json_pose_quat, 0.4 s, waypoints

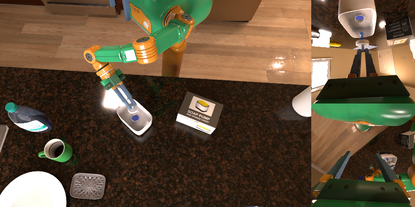R 228 12 1258, 0 0 -100, 0 100 0, 80. L 394 257 1077, -1 83 -56, -100 -2 0, 11. Camera 534 564 1842, -26 -30 -92, -76 65 0
{"right": {"position": [0.228, 0.012, 1.258], "rotation": [0.000, 0.000, -1.000, -0.001], "gripper": 0.080}, "left": {"position": [0.394, 0.257, 1.077], "rotation": [0.328, -0.630, 0.620, 0.333], "gripper": 0.011}}

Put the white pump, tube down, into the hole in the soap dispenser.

{"right": {"position": [0.228, 0.011, 1.258]}, "left": {"position": [0.395, 0.262, 1.029], "rotation": [0.328, -0.630, 0.620, 0.334], "gripper": 0.000}}
